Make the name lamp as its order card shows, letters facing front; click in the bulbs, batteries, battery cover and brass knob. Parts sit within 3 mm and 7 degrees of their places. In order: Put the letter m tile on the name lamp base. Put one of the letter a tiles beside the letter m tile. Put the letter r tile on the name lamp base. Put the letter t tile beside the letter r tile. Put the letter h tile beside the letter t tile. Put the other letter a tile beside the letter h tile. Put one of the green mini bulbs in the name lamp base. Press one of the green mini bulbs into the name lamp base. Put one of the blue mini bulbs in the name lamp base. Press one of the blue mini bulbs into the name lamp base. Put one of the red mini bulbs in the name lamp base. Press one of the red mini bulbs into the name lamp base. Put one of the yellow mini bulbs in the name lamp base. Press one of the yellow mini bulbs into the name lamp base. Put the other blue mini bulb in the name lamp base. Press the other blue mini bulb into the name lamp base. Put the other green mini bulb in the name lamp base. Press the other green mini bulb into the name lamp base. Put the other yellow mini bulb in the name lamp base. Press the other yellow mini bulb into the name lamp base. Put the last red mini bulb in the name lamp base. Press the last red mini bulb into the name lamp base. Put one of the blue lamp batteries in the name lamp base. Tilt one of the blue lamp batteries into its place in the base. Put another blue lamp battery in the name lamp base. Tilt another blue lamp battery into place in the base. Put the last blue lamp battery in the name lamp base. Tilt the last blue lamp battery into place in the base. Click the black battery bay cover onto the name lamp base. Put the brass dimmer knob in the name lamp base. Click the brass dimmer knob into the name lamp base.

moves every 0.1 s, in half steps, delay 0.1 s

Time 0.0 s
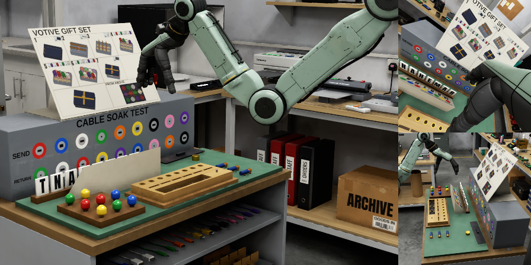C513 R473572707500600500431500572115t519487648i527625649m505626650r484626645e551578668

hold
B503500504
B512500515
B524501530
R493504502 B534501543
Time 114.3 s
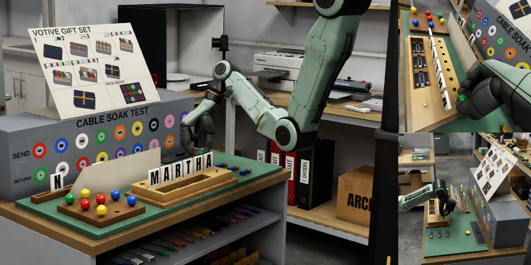C513 R505628734517598487402516493015t519538648i531571650m508572650r487552568e572601684

R500508500
R500508500
hold
hold
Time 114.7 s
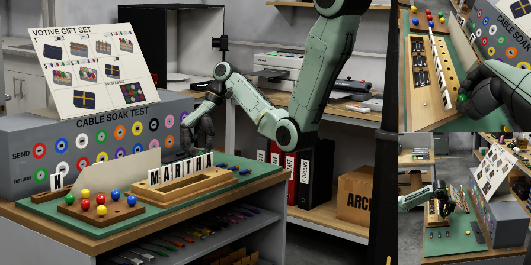C513 R505630734517598487402516493015t519538648i531571650m508572650r487552568e572601684

R500498500
R500494500
R499494498
R497496495
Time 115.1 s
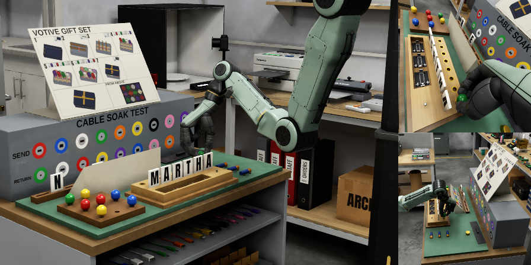C513 R505629734517598487402516493015t519538648i531571650m508572650r487552568e572601684

R499502498
R500506500
R500508500
R500506500
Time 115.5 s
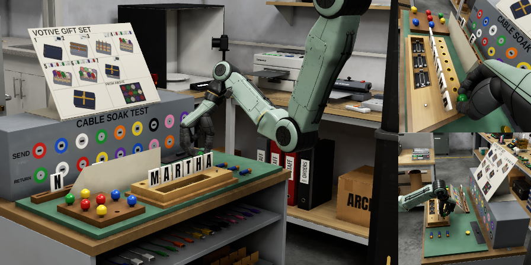C513 R505629733517598487402516493015t519538648i531571650m508572650r487552568e572601684

hold
hold
R500498500
R500494500
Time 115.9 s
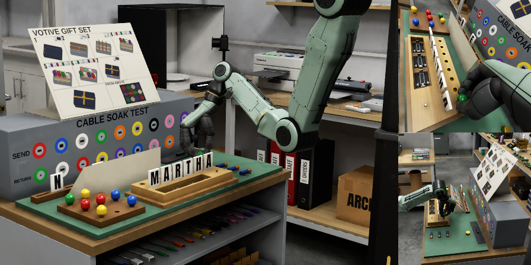C513 R505629733517598487402516493015t519538648i531571650m508572650r487552568e572601684

R499494504
R498496506
R499502504
R500506500
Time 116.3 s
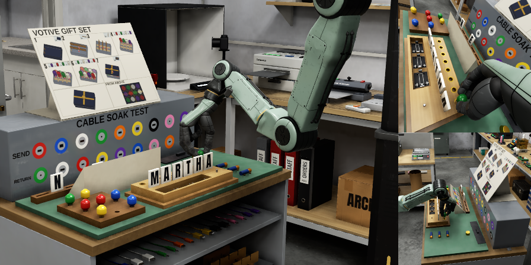C513 R505629734517598487402516493015t519538648i531571650m508572650r487552568e572601685

R500508500
R500506500
Rt500512496
R502504501
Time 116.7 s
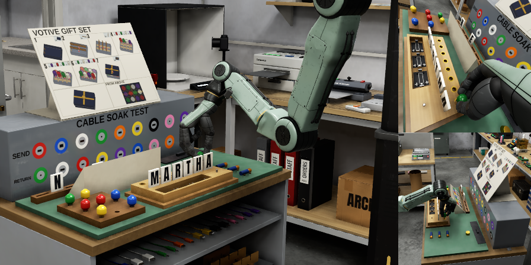C513 R505630734517598487402516493015t519538648i531571650m508572650r487552568e572601685

hold
hold
R500498500
R501492498
